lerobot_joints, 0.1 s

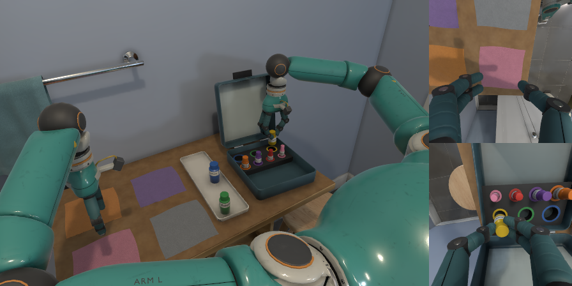R joints 123 69 -68 97 101 -100 -21, 548 -189 94, 0 0 -100, 19 98 0, 12, tips 0 -15 145, 12 13 147, -12 15 147. L joints 119 104 -65 101 -73 104 -157, 472 419 140, 0 1 -100, -99 11 0, 59, tips 0 39 145, 12 -38 147, -12 -38 146. Torso joints 269. Camera -40 427 593, 71 -45 -54, -56 -83 -5
{"right_j1.pos": 123.3, "right_j2.pos": 68.6, "right_j3.pos": -67.9, "right_j4.pos": 96.5, "right_j5.pos": 100.8, "right_j6.pos": -100.1, "right_j7.pos": -21.4, "right_grip.pos": 9, "right_thumb_x.pos": 0.0, "right_thumb_y.pos": -14.8, "right_thumb_z.pos": 144.7, "right_index_x.pos": 11.5, "right_index_y.pos": 12.8, "right_index_z.pos": 146.9, "right_middle_x.pos": -11.5, "right_middle_y.pos": 15.2, "right_middle_z.pos": 146.7, "left_j1.pos": 119.3, "left_j2.pos": 104.0, "left_j3.pos": -65.5, "left_j4.pos": 101.5, "left_j5.pos": -73.1, "left_j6.pos": 104.0, "left_j7.pos": -157.3, "left_grip.pos": 47, "left_thumb_x.pos": 0.0, "left_thumb_y.pos": 38.8, "left_thumb_z.pos": 145.2, "left_index_x.pos": 11.5, "left_index_y.pos": -37.6, "left_index_z.pos": 146.6, "left_middle_x.pos": -11.5, "left_middle_y.pos": -37.6, "left_middle_z.pos": 146.3, "t1.pos": 269.0}

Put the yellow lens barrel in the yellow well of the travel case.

{"right_j1.pos": 121.9, "right_j2.pos": 68.9, "right_j3.pos": -68.1, "right_j4.pos": 97.3, "right_j5.pos": 100.0, "right_j6.pos": -99.0, "right_j7.pos": -21.4, "right_grip.pos": 0, "right_thumb_x.pos": 0.0, "right_thumb_y.pos": -3.7, "right_thumb_z.pos": 139.8, "right_index_x.pos": 11.5, "right_index_y.pos": 2.0, "right_index_z.pos": 142.8, "right_middle_x.pos": -11.5, "right_middle_y.pos": 4.2, "right_middle_z.pos": 142.6, "left_j1.pos": 119.3, "left_j2.pos": 104.0, "left_j3.pos": -65.5, "left_j4.pos": 101.5, "left_j5.pos": -73.1, "left_j6.pos": 104.0, "left_j7.pos": -157.3, "left_grip.pos": 47, "left_thumb_x.pos": 0.0, "left_thumb_y.pos": 39.1, "left_thumb_z.pos": 145.2, "left_index_x.pos": 11.5, "left_index_y.pos": -37.7, "left_index_z.pos": 146.7, "left_middle_x.pos": -11.5, "left_middle_y.pos": -38.0, "left_middle_z.pos": 146.3, "t1.pos": 269.0}
